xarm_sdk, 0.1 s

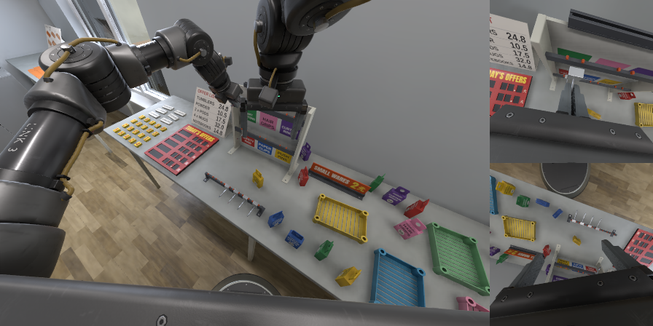R 456 -37 433, 0 0 -100, 0 100 0, 110. L 749 80 343, 48 -29 -83, -52 -85 0, 4. Base. Camera 128 4 691, 65 4 -76, 6 -100 0
right.set_servo_cartesian([456.0, -36.7, 433.0, -180.0, 0.0, -180.0])
right.set_gripper_position(850)
left.set_servo_cartesian([748.7, 79.8, 342.9, 179.9, -34.0, -31.5])
left.set_gripper_position(28)
base.move(0.0, 0.0, 0.0)

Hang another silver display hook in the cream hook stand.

right.set_servo_cartesian([455.9, -36.0, 433.1, -180.0, 0.0, -180.0])
left.set_servo_cartesian([758.1, 75.5, 344.4, 180.1, -34.3, -31.5])
left.set_gripper_position(0)
